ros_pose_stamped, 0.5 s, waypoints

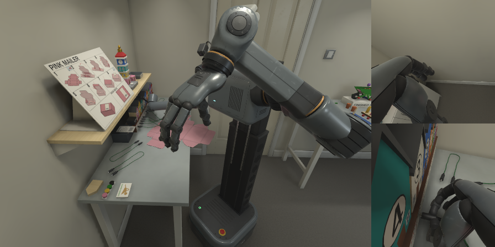R 167 -809 22, 32 -31 -90, -78 -63 -6, 0, tips 16 36 107, 25 56 110, 6 45 63, -14 43 57. L 554 241 524, 0 0 -100, -100 0 0, 96, tips 17 13 122, 29 -106 123, 6 -107 125, -18 -107 121. Base. Camera 768 511 743, -52 -68 -51, -79 61 0
right_pose: {position: {x: 0.1671, y: -0.8089, z: 0.0224}, orientation: {x: 0.876, y: -0.427, z: 0.215, w: 0.071}}
right_gripper: {position: 0.0000}
right_thumb: {thumb_x: 0.0164, thumb_y: 0.0357, thumb_z: 0.1067}
right_index: {index_x: 0.0247, index_y: 0.0562, index_z: 0.1100}
right_middle: {middle_x: 0.0056, middle_y: 0.0449, middle_z: 0.0633}
right_ring: {ring_x: -0.0136, ring_y: 0.0432, ring_z: 0.0567}
left_pose: {position: {x: 0.5536, y: 0.2407, z: 0.5244}, orientation: {x: -0.707, y: 0.707, z: 0.000, w: 0.001}}
left_gripper: {position: 0.0960}
left_thumb: {thumb_x: 0.0169, thumb_y: 0.0126, thumb_z: 0.1220}
left_index: {index_x: 0.0291, index_y: -0.1060, index_z: 0.1235}
left_middle: {middle_x: 0.0056, middle_y: -0.1069, middle_z: 0.1246}
left_ring: {ring_x: -0.0180, ring_y: -0.1070, ring_z: 0.1210}
base: {forward: 0.0000, left: 0.0000, turn_left: 0.000}

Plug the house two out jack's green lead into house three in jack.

right_pose: {position: {x: 0.1859, y: -0.8132, z: 0.0249}, orientation: {x: 0.876, y: -0.422, z: 0.224, w: 0.073}}
right_thumb: {thumb_x: 0.0200, thumb_y: 0.0517, thumb_z: 0.0981}
right_index: {index_x: 0.0237, index_y: 0.0383, index_z: 0.0972}
right_middle: {middle_x: 0.0056, middle_y: 0.0450, middle_z: 0.0632}
right_ring: {ring_x: -0.0133, ring_y: 0.0425, ring_z: 0.0573}
left_pose: {position: {x: 0.5558, y: 0.2422, z: 0.5235}, orientation: {x: -0.707, y: 0.707, z: 0.000, w: 0.001}}
